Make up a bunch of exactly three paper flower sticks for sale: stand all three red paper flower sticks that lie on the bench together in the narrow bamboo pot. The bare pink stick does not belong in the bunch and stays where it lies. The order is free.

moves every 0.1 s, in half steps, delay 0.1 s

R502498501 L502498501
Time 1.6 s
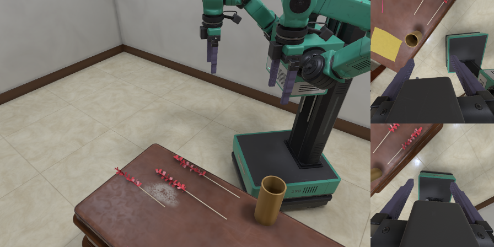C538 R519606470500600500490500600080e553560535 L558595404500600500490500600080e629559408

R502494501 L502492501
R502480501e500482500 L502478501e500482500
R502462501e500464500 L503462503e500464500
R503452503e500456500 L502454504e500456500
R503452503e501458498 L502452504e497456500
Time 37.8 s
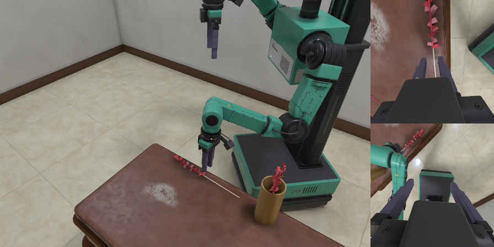C538 R519593470500600500490500600080e553546535 L514686420494600493563509577025e588646430

L500498500
hold
L502498501500500500497
L502504501
L502514501
L502526501500500500491
L500538500
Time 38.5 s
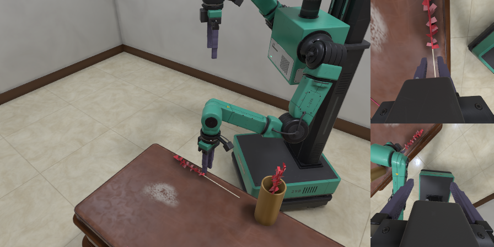C538 R519593470500600500490500600080e553546535 L514689420495600493563508577013e588646430

L501542498
L501540498
L500530500
L502516501
L502508501
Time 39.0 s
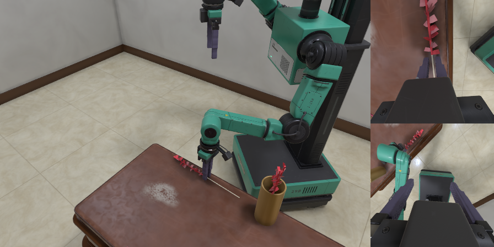C538 R519593470500600500490500600080e553546535 L513699420495600493563508577013e589646430

hold
L500500500
hold
hold
L500500500499500502487
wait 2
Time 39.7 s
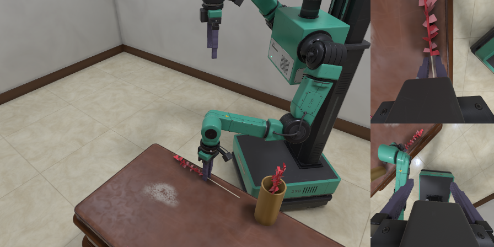C538 R519593470500600500490500600080e553546535 L514700420495600493563509577013e590647430

L500500500
hold
hold
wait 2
L502490501
L500478500
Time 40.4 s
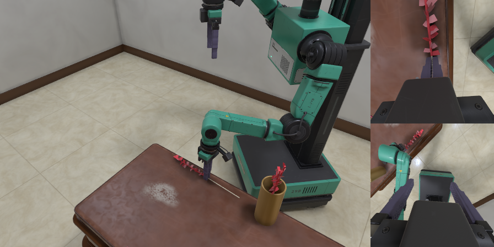C538 R519593470500600500490500600080e553546535 L513700420495600493563509577002e590647430

L493458497498494506500
L486444492494486511500
L474444481488476518500
L462448467484470526500
L459448459482466532500
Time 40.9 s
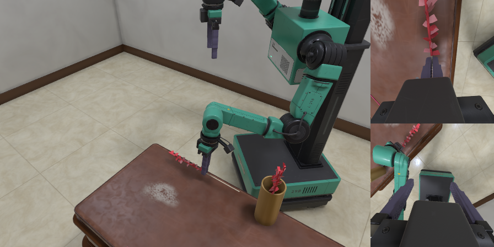C538 R519593470500600500490500600080e553546535 L510689417487598487554518582002e589646430

L464446456481462533500
L470444455479462532500
L475442454479462532500
L484438453481464533500
L491434454481464533500
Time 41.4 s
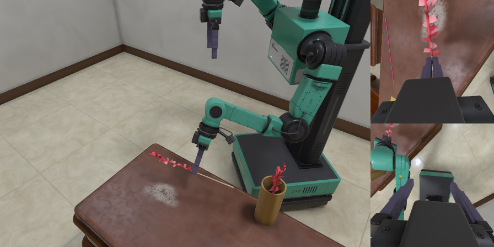C538 R519593470500600500490500600080e553546535 L500674405468587462514543589002e589646431

L500432456479462532500
L505430458479462532500
L514430460481462531500
L523428462481462531500
L532428467479464532500
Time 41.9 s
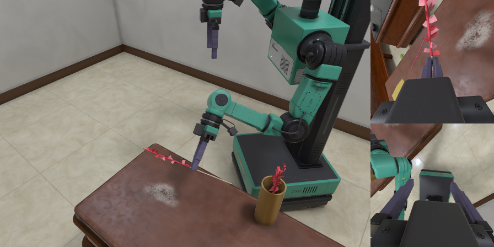C538 R519593470500600500490500600080e553546535 L501656393462567436468556577002e589647432

L538430469479464532500
L545430472479462532500
L552432477481462531500
L559434484481462531500
L566436489481462533500
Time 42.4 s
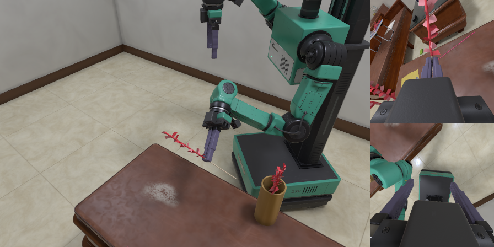C538 R519593470500600500490500600080e553546535 L511637384472542414429551548002e591647432

L572438494481462533500
L577442497481462531500e503506525
L582448504481460531500e505510548
L585454509481460531500e506510559
L587460513481462531500e511508560
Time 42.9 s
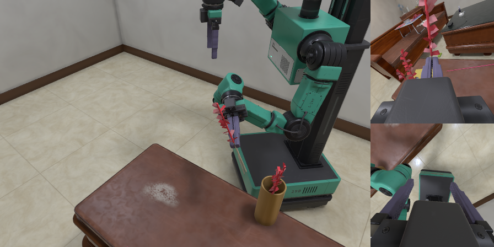C538 R519593470500600500490500600080e553546535 L531621383496521402405530510002e593649438

L586466518482464529500e513506551
L576476515484470523500e513504538
L561486508488476518500e511502522
L542494503492482514500e506500512
L523496500495488509500e501500511
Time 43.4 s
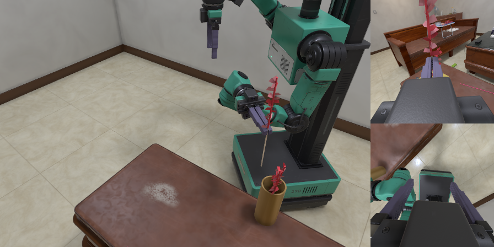C538 R519593470500600500490500600080e553546535 L552613386522508403402504478002e597651450

L510498500e498500509
hold
hold
hold
L503498493
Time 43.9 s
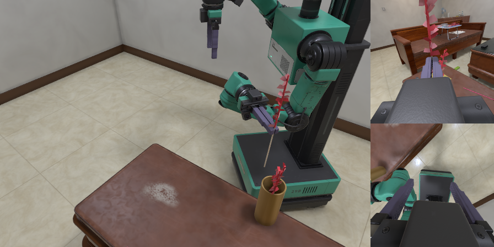C538 R519593470500600500490500600080e553546535 L555613386527507404404500473002e597651451

L505500484
L510512472
L512526463
L512548469
L508566481
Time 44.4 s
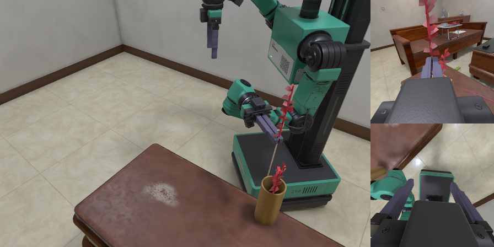C538 R519593470500600500490500600080e553546535 L557617379527507404404500473002e600651449

L503576493502500501500
L503580497504500501500
L501580498507500501500
L501578498507500503500
L503576500506500502500
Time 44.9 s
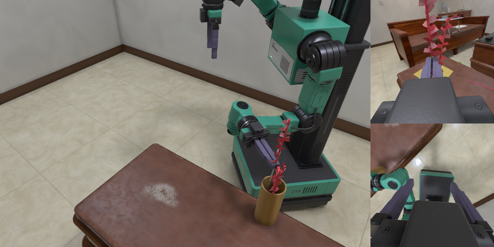C538 R519593470500600500490500600080e553546535 L558639376527509404404500473002e609652450

L503570500506502502500
L502552501
L500532500504500501500
L500516500
L502508501
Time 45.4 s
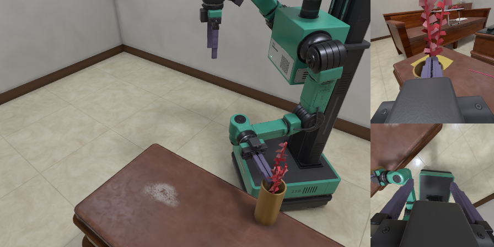C538 R519593470500600500490500600080e553546535 L558654376527514405404500473002e611651452

L502502501
hold
hold
L502498501500500500534
hold
hold
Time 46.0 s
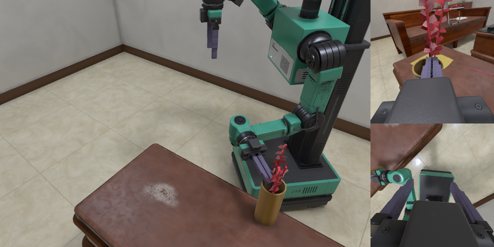C538 R519593470500600500490500600080e553546535 L558655376526514405404500473002e611651452

hold
hold
hold
hold
hold
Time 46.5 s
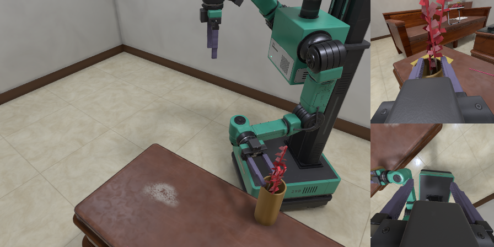C538 R519593470500600500490500600080e553546535 L558655376527514405404500473036e611651452

L498496512
L494494526
L488490547
L483486566
L479478581
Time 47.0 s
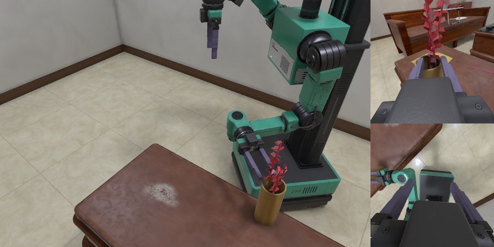C538 R519593470500600500490500600080e553546535 L556653383526514405404500473036e611651455

L477468586e481496518
L479462578e478498502
L484462564e476500498
L489470545e479502494
L494480526e485502493
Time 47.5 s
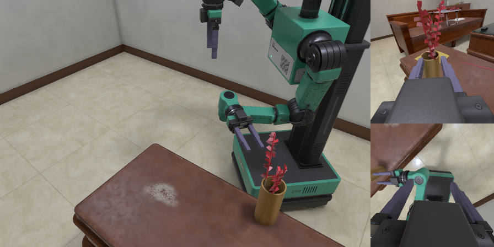C538 R519593470500600500490500600080e553546535 L550645404526514405404500474036e606650459

L498490512e491500495
hold
hold
hold
hold
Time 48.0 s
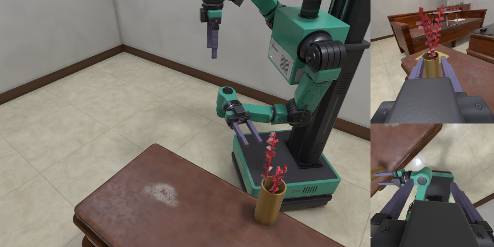C538 R519593470500600500490500600080e553546535 L550643406526514405404500473036e604651458

hold
hold
L500500500
hold
hold
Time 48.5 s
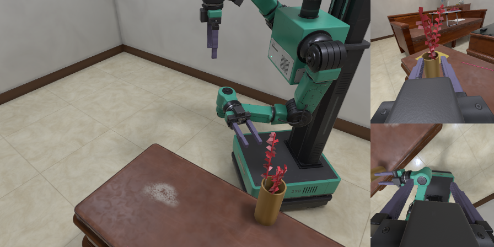C538 R519593470500600500490500600080e553546535 L549644406527514405404500473036e604651458

hold
hold
hold
hold
hold
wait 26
done
